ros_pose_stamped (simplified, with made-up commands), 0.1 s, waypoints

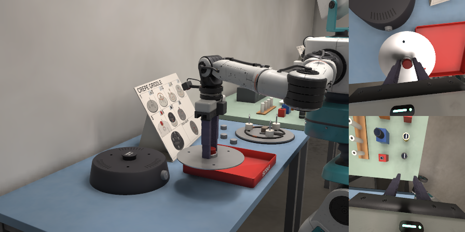R 354 -442 138, 0 0 -100, -99 -15 0, 45. L 261 490 114, 0 -1 -100, 24 -97 1, 44. Base. Camera -369 1374 502, 64 -73 -25, -75 -66 0
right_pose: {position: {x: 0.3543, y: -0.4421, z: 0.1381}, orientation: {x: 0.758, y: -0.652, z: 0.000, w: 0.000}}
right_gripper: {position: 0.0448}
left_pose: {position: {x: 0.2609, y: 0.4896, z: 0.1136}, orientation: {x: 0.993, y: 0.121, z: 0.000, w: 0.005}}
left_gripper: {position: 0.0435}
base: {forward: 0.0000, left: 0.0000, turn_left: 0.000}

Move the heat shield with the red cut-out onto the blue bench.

right_pose: {position: {x: 0.3548, y: -0.4416, z: 0.1384}, orientation: {x: 0.759, y: -0.651, z: 0.000, w: -0.002}}
left_pose: {position: {x: 0.2447, y: 0.5655, z: 0.0931}, orientation: {x: 0.993, y: 0.121, z: 0.002, w: -0.001}}
left_gripper: {position: 0.0335}
base: {forward: 0.0001, left: 0.0000, turn_left: 0.001}
